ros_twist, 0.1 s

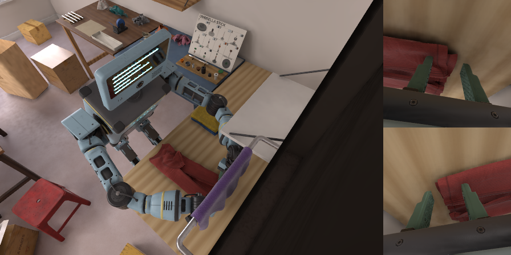R 655 -88 814, -2 37 -93, -100 -3 1, 45. L 650 51 810, 2 -37 -93, 100 5 0, 45. Base. Camera 809 -341 1854, -40 43 -81, 77 64 -4

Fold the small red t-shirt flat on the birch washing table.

right_twist: {linear: {x: 0.000, y: 0.000, z: -0.023}, angular: {x: 0.00, y: 0.00, z: 0.00}}
right_gripper: {position: 0.045}
left_twist: {linear: {x: 0.000, y: 0.000, z: -0.020}, angular: {x: 0.00, y: 0.00, z: 0.00}}
left_gripper: {position: 0.045}
cmd_vel: {linear: {x: 0.000, y: 0.000}, angular: {z: 0.00}}
